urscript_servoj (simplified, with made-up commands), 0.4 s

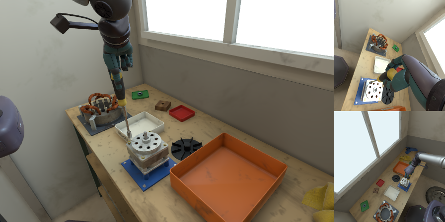R joints 48 21 10 98 32 75 -120, 417 -165 1160, 0 -1 -100, 35 94 -1, 26, tips 15 26 124, 24 66 126, 6 67 125, -10 42 58, -22 41 52. Torso joints 798. Base. Camera 221 -652 1360, 51 69 -51, 78 -62 -5
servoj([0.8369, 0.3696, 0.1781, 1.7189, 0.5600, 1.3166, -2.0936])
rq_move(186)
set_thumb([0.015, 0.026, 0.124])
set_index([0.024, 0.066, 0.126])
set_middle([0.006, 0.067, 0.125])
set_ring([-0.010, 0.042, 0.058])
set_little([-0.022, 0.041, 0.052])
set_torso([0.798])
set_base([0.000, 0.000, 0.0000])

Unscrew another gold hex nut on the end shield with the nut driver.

servoj([0.7921, 0.0984, 0.0703, 2.0536, 0.7710, 0.6747, -1.3663])
rq_move(225)
set_thumb([0.017, 0.044, 0.119])
set_index([0.022, 0.057, 0.123])
set_middle([0.005, 0.060, 0.122])
set_ring([-0.011, 0.043, 0.056])
set_little([-0.022, 0.042, 0.052])
